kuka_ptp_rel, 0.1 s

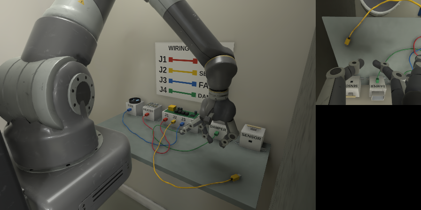R joints -19 40 -52 123 -106 -44 32, 497 -196 109, 15 -2 -99, 13 99 0, 23, tips 0 -24 176, 30 124 157, 0 23 178, -30 122 160. Torso joints 875. Base. Camera -107 -310 467, 81 48 -35, 50 -87 -2

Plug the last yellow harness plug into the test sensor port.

PTP_REL {A1 3.21, A2 0.81, A3 0.73, A4 0.32, A5 1.71, A6 0.56, A7 -3.53}
GRIP(23.6)
